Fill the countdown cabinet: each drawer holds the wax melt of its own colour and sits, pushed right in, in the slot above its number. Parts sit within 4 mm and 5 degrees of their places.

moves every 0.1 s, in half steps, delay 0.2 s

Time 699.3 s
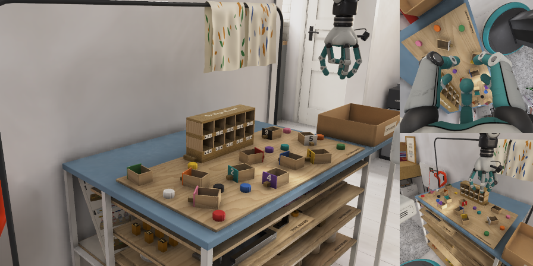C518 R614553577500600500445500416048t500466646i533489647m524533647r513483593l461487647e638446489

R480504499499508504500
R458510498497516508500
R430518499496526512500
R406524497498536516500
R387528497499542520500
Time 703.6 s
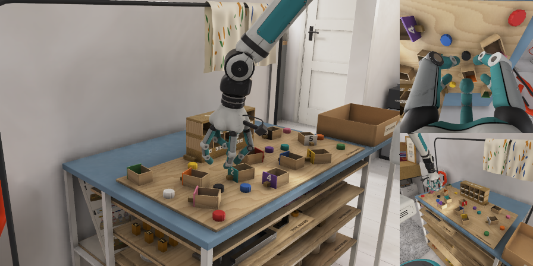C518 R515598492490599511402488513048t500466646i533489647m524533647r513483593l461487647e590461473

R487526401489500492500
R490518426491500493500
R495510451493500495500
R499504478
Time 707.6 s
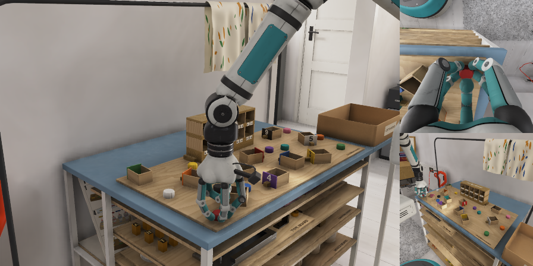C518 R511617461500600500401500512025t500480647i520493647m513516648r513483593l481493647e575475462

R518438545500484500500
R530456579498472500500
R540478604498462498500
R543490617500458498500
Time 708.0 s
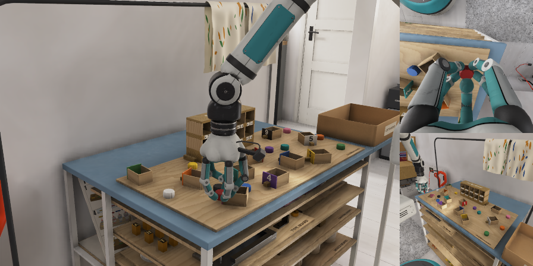C518 R513607468500600500400500504025t500480646i520494647m513516648r513483593l481494647e581469464

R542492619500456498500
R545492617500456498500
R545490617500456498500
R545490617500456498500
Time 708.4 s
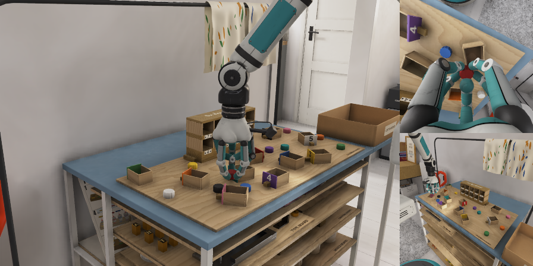C518 R522605493502600499404501472025t500480646i520494647m513516648r513483593l481494647e586465476

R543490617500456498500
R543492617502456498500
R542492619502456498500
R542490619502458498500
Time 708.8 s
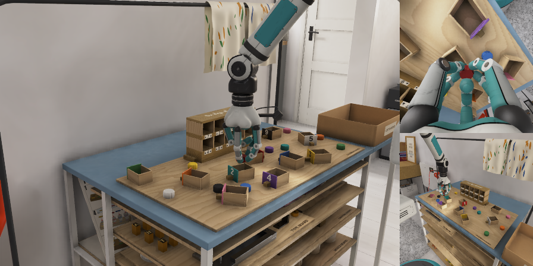C518 R531603518503600499418502442025t500480646i520494647m513516648r513483593l481494647e590464488

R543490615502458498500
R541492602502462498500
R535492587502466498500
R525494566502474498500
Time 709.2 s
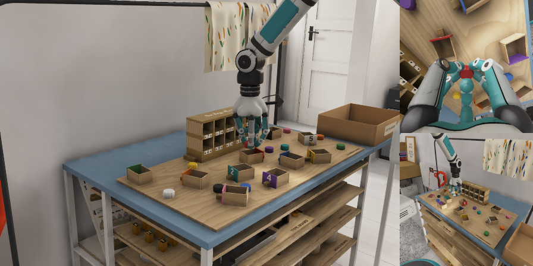C518 R540601544504600501441503419025t500480646i520494647m513516648r513483593l481494647e595466499

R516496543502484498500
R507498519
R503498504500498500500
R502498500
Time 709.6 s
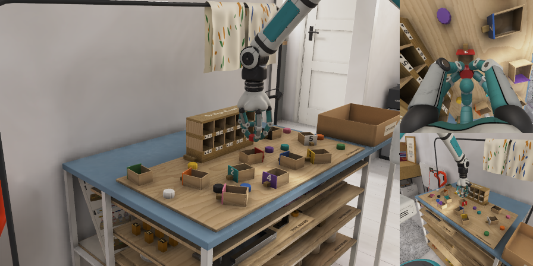C518 R544600557505600502455504411025t500480646i520494647m513516648r513483593l481494647e597468505

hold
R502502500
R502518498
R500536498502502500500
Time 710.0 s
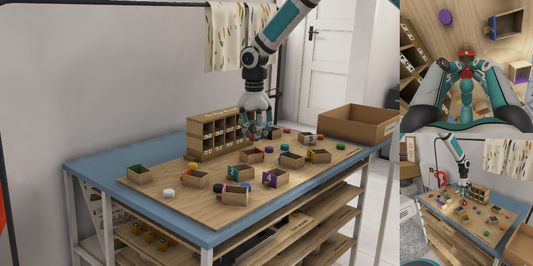C518 R544601557505600502455504411025t500480646i520494647m513516648r513483593l481494647e597468506

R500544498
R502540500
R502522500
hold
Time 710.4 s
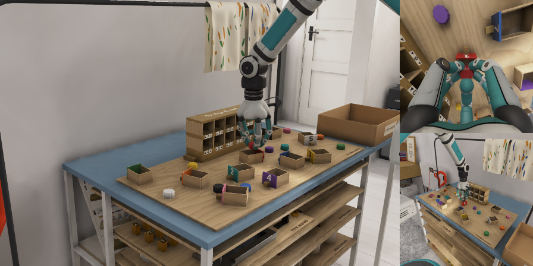C518 R544610557505600502455505411025t500480646i520494647m513516648r513483593l481494647e594473508

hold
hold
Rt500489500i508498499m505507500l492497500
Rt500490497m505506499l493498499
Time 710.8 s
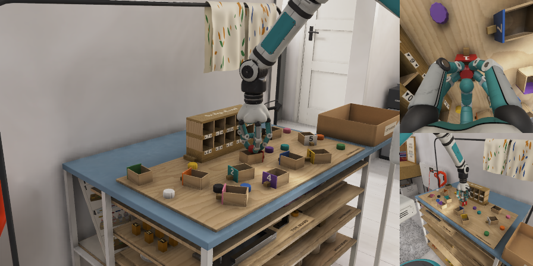C518 R544610557505600503455505411025t500480646i520494647m513516648r513483593l481494647e594473509

Rt500489497i507497499m505506499l493498499
Rt500490500i509496501m504506499l492498499
Rt500494502m505508500l490497500
Rt500498502m505509500l489496501
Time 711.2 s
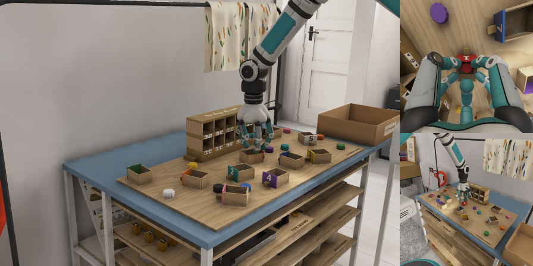C518 R544610557505600503455505411037t500469644i527492646m517522647r513483593l474492646e594473509

Rt500501501i502499500m505508500l491497501
Rt500501501
hold
hold
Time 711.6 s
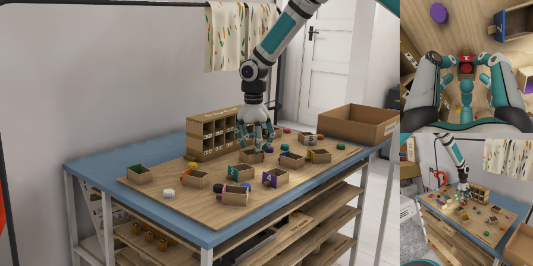C518 R544610557505600503455505411047t500465646i533489647m523532647r513483593l462488647e594473509

R517496506495500509500
R532496514489500519500
R538506517486500526500
R532518514484500532500
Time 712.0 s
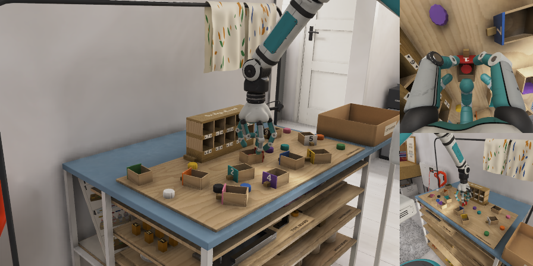C518 R546610558500600500455500411048t500465647i533489647m524533647r513483593l462488647e595473509

R523526509486500528500
R511524506491500521500
R504514503496500512500
hold
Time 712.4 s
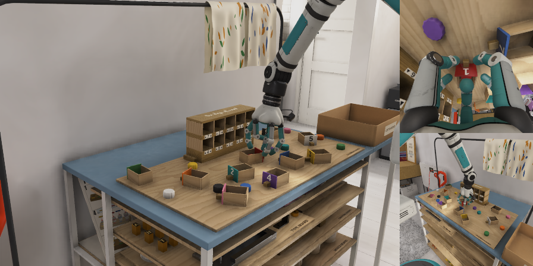C518 R551614560480598490456482412048t500465647i533489647m524533647r513483593l462488647e602473516

hold
hold
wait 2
R501500496
hold
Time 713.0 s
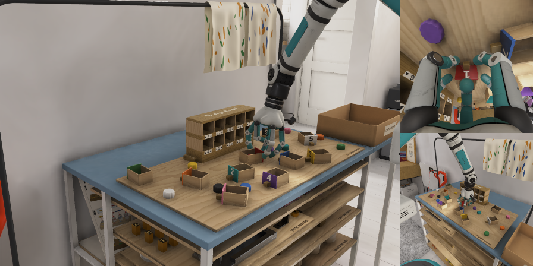C518 R551616560477597489457480412048t500465647i533489647m524533647r513483593l462488647e603474518

R501498496498500500500
R502498498
hold
hold
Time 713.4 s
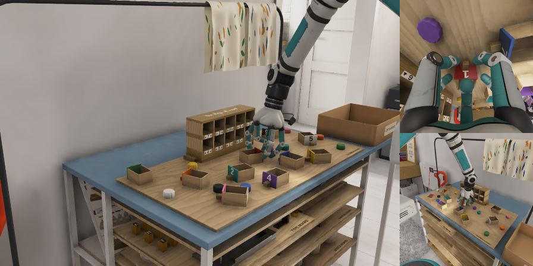C518 R551616560477597488457479412048t500465647i533489647m524533647r513483593l462488647e603474518

Rm494492500l510503500
hold
Rm494492500l510503500
hold
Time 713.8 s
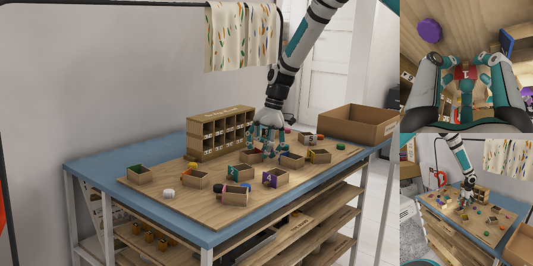C518 R551616560477597488457479412045t500465647i533489647m522529647r513483593l466489647e603474518

Rm495494499l507502499
Rm493492498l510503497
Rm491490496l512505496
Rm489489495l514506494
Rm488488493l515507493
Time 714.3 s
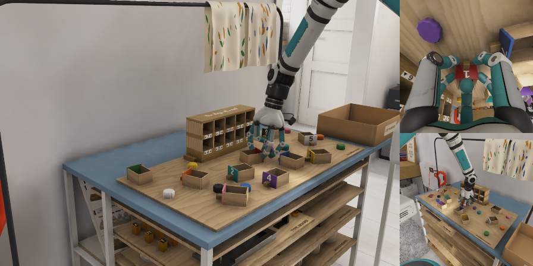C518 R551616560477597488457479412042t500465647i533489647m519525648r513483593l470490648e603474518

Rl515508493
hold
hold
R502480500
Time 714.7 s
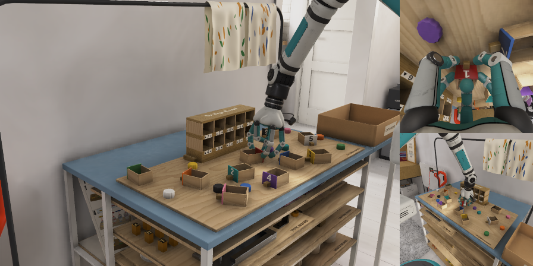C518 R551616560477597488457479412042t500465647i533489647m519524648r513483593l471489647e603474518

R502458500500502500500
R500438498500512500500
R499434496500524502500
R495456493500544502500
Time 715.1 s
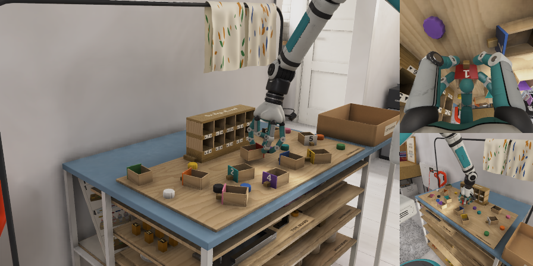C518 R551610560477597488455479413042t500465647i533489647m519524648r513483593l471489647e604472516

R493484491500560502500
R493498491499566504500
R495498491499566504500
R495498489500566502500
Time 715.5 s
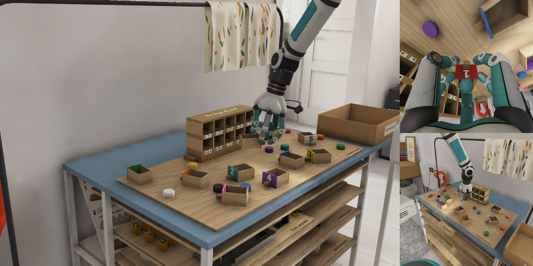C518 R550603559473596497428478435042t500465647i533489647m519524648r513483593l471489647e608465510

R493500491502564502500
R484502500502558502500
R479506509502550502500
R476508517500536502500
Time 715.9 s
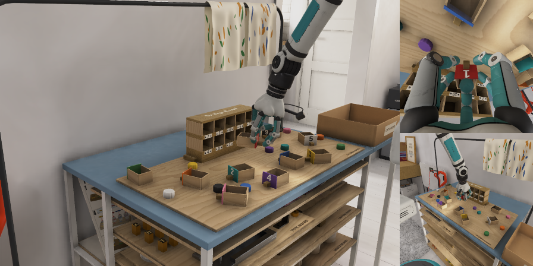C518 R548603558473596511406476476042t500465647i533489647m519524648r513483593l471489647e607462505

R475508521500520502500
R483506518
R495502507
hold
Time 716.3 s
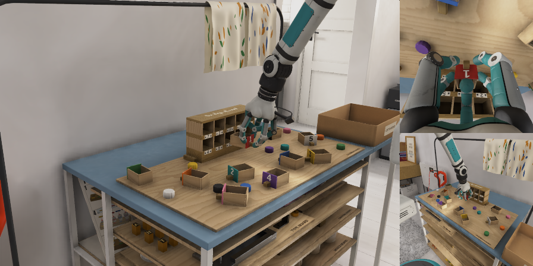C518 R542605562475595517403476497042t500465647i533489647m519524648r513483593l471489647e603464506

hold
R500498500
R495498505500502500500
R493496509498502498500
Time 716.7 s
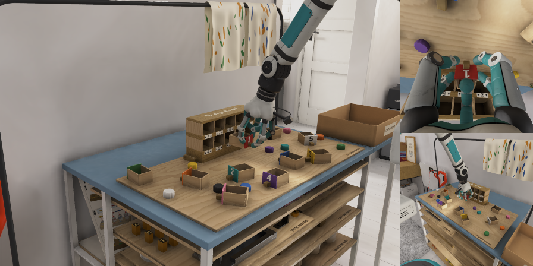C518 R542605562475595517403475497042t500465647i533489647m519524648r513483593l471489647e602465506

R492496511
R492496511
R499498508
R503498508
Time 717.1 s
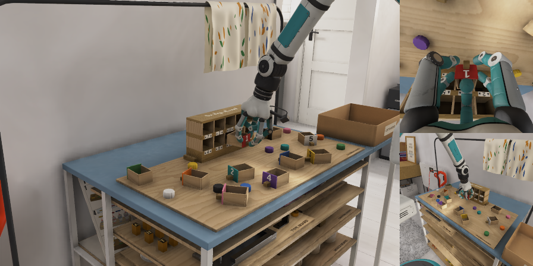C518 R540605564477596517403477498042t500465647i533489647m519524648r513483593l471489647e601467507

R501498506500502500500
R494498503500506500500
R488498502502512502500
R485498504502514502500
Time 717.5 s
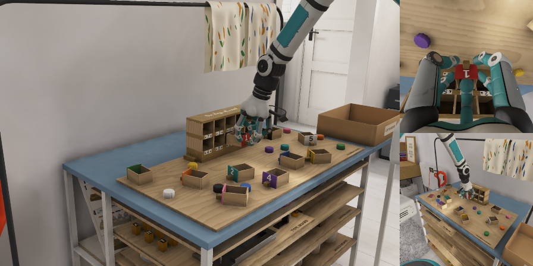C518 R540605566477596517403477500041t500465647i533489647m520523648r513483593l471489647e601467508

R483500508502512502500
R481502509504510503500
R480500511503508504500
R484500514503506504500
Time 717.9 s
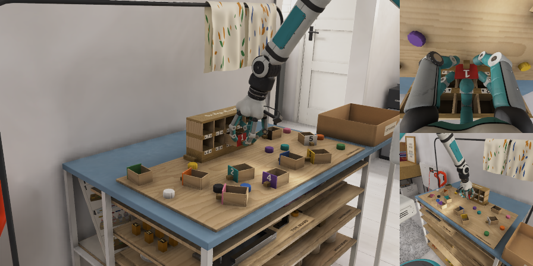C518 R536605567477595520403475508042t500465647i533489647m520523648r513483593l472489647e599468508

R486500514505502505500
R488502513505500505500
hold
hold
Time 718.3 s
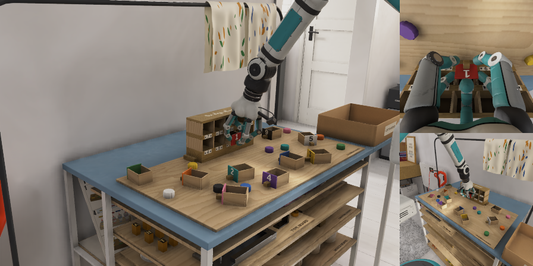C518 R532606570475594524405472510041t500465647i533489647m520523648r513483593l472488647e597470508

hold
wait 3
R502496502
hold
R502498500
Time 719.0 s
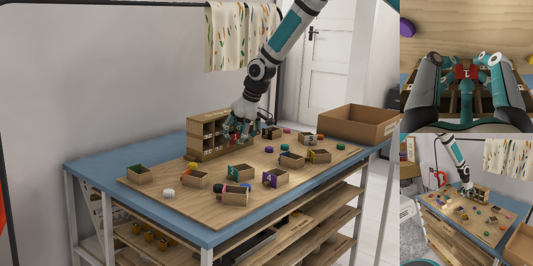C518 R531606570474594524405471510042t500465647i533489647m520523648r513483593l472488647e597471509

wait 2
Rm506508500l491497499
Rm505507499l493498498
Rm505507499l493498498
Rm504507500l491498500
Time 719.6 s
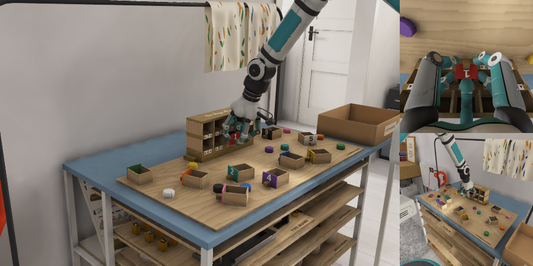C518 R531606571474594524405471510042t500465647i533489647m521524647r513483593l471488647e597471509

Rm501504500l494499501
Rm499502500l497501501
Rl500501501
hold
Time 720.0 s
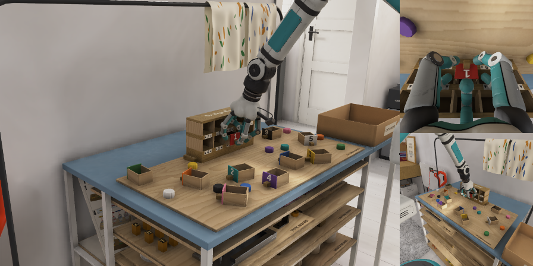C518 R531606571474594524405471510049t500465647i533489647m526533647r513483593l461486646e597471509

hold
R511500491496504497500
R523502481493510495500
R536506475489514492500
R544510476485518490500
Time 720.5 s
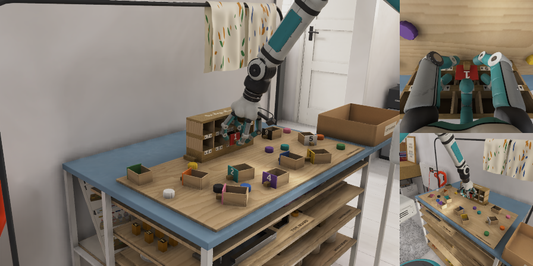C518 R533606569476594523405473513049t500465647i533489647m525533647r513483593l461487647e597471508

R548512490484520488500
R546514504483518490500
R537512509485514492500
R527506510489510494500
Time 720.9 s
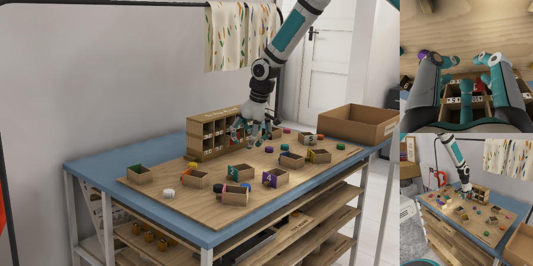C518 R543609566487598514406483530049t500465647i533489647m525533647r513483593l461487647e599470510

R511502508
R499500508
R495498507
R495498505
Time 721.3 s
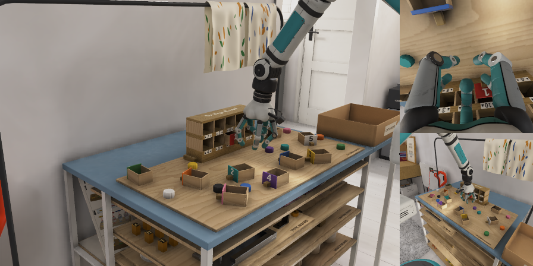C518 R546610568490599510407487535049t500465647i533489647m525533647r513483593l461487647e599472512

R495498507
R493498509m499500500
R493498509
R493498509
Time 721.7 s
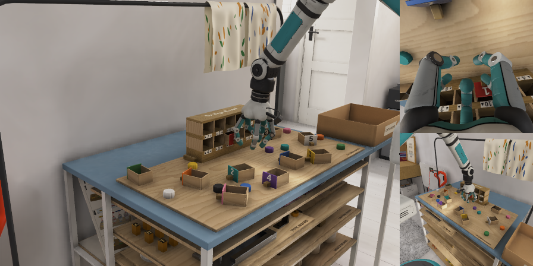C518 R545610570490599510407487535049t500465647i533489647m525533647r513483593l461487647e598473513

R493498509
R493500509
R493500507
R493498509
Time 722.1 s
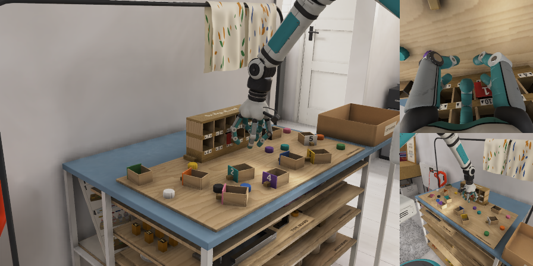C518 R542610572490599510407487535048t500465647i533489647m524533647r513483593l461487647e597475514

R493496507
R495498505
hold
Rm500501500
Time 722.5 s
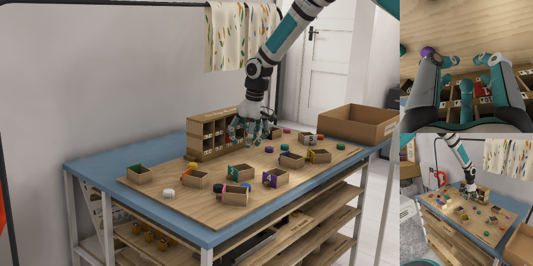C518 R541610573490599510407487535048t500465647i533489647m524533647r513483593l461487647e597476514

Rm500502500
Rm500503500
R502498498m500504501
R513490490m500505501
R526482483498500498500m500505501
R549480497495498495500m500501500
R567484515491496491500m500498500
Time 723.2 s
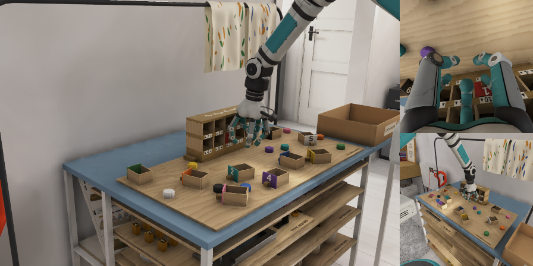C518 R542610573490599510407487535049t500465647i533489647m524535647r513483593l461487647e597475514

R573490528489494488500m500497499
R566496535489492488500
R551500529491494491500m500498500
R534498521m500499500
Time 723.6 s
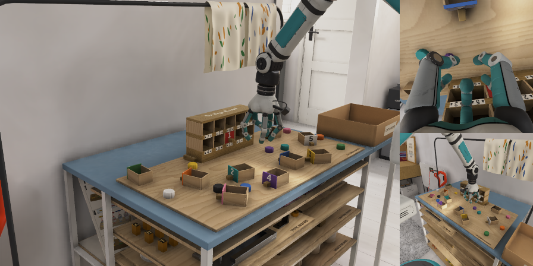C518 R554606575496600504406494532049t500465647i533489647m524535647r513483593l461487647e603472516

R517498508498498498500
R508498503
hold
hold
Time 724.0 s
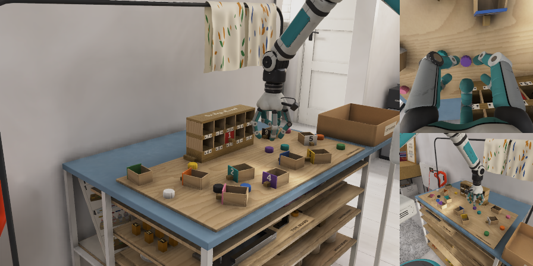C518 R562606580500600500404500529049t500465647i533489647m524533647r513483593l461487647e605474519

R500498498
hold
R500498498
R500498498
R500498498
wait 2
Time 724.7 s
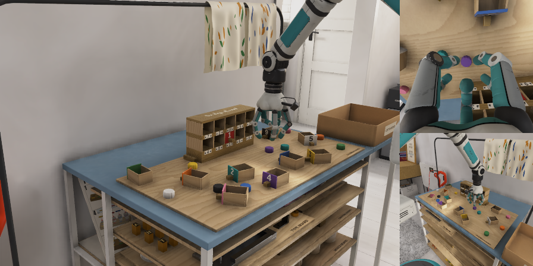C518 R562607580500600500404500529048t500465647i533489647m524533647r513483593l461487647e605474519

R500512498
R500528498
R502542498
R502544500
R502540498
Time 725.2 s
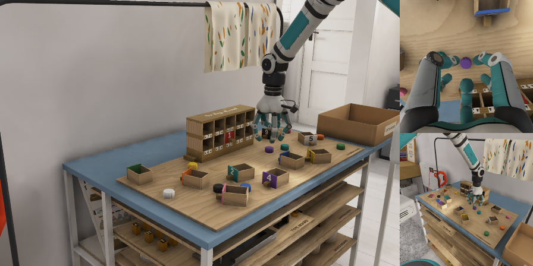C518 R562610579500600500404500529048t500465647i533489647m524533647r513483593l461487647e604476520

R502528498
R502514498
hold
hold
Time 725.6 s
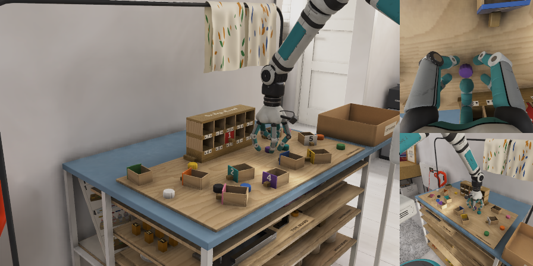C518 R562618579500600500404500529048t500465647i533489647m524533647r513483593l461487647e602480523

hold
Rt500514500i493503501m496494502l507503502
hold
Ri492503501m496494502l507503502
Ri490503499m495493501l509503501
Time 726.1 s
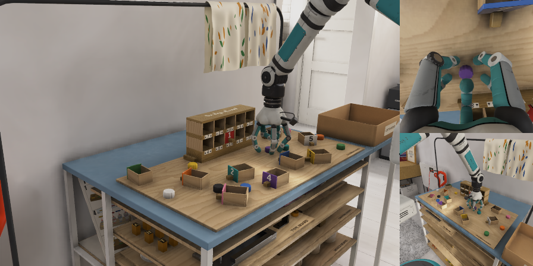C518 R562619579500600500404500529045t500469647i532490647m523532647r513483593l462487647e602481523

Rm494492499l510503499
Rt500501500m493490498l512504498
Rm493491497l510503497
hold
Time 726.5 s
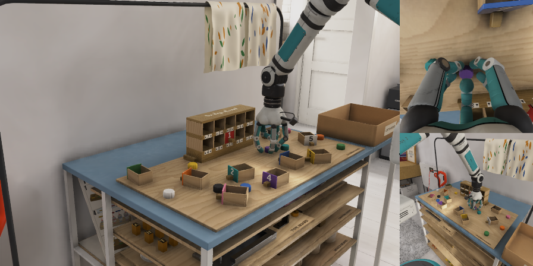C518 R562619579500600500404500529030t500479647i520494647m516523649r513483593l474492649e602481523

Rm497496499l505501499
Rm495494498l507503498
Rm494491497l510504496
Rt500501499i499500499m492489495l512505494
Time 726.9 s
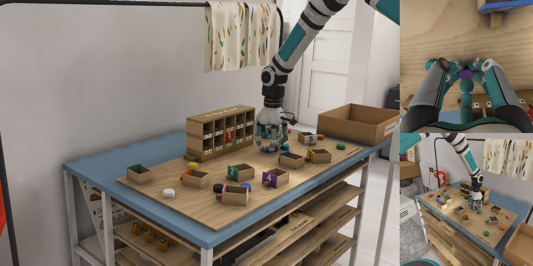C518 R562619579500600500404500529026t500479647i520494647m513517648r513483593l480493648e602481523

R500496500t500502498m491488494l514506493
R500478500i498501498m490488492l514507492
R501456496500502500500t500504497m489490492l515508491
R499440478500514500500
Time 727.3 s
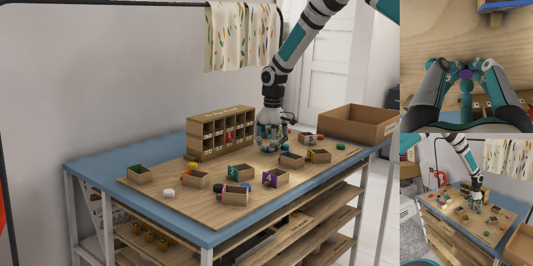C518 R562618579500600500404500529025t500479646i520493647m513516648r513483593l481493648e602480523

R496436455500528498500
R490454424498546498500
R488476397496562499500
R487488387496570499500
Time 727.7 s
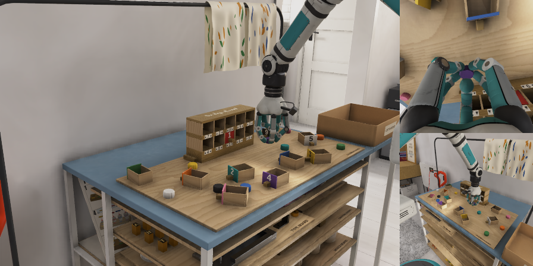C518 R561606573501600500410500543025t500481645i520494646m513516648r513483593l481494647e604470514

R487488387498570500500
R487488387498570500500
R487488387496570501500
R487490387496570501500
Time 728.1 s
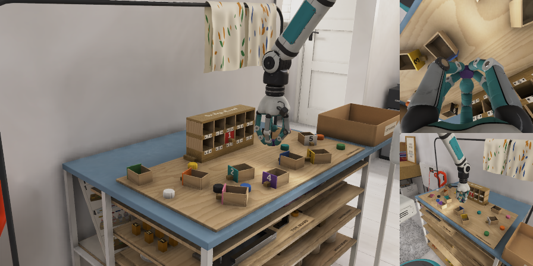C518 R558604551500600498438501578025t500481645i520494646m513516648r513483593l481494647e604463505

R486490391496570501500
R489490402496564501500
R491490414498554502500
R494492437498540502500
